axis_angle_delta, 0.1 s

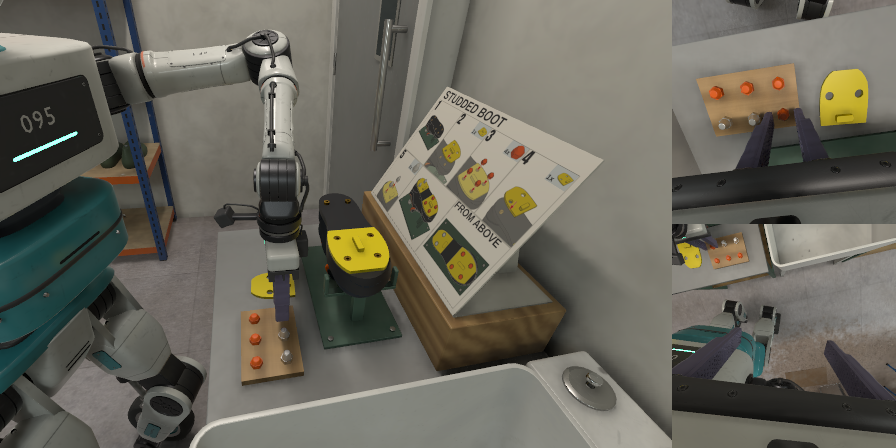R 236 -229 447, 0 0 -100, 0 -100 0, 128. L 421 79 41, -1 0 -100, -33 94 0, 32. Base. Camera 549 -387 536, -7 84 -54, 99 12 6

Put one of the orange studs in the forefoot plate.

right position: 0.0 0.0 0.0
left position: 0.0 0.0 -0.9; rotation: 0.77 -0.63 0.01 0.5
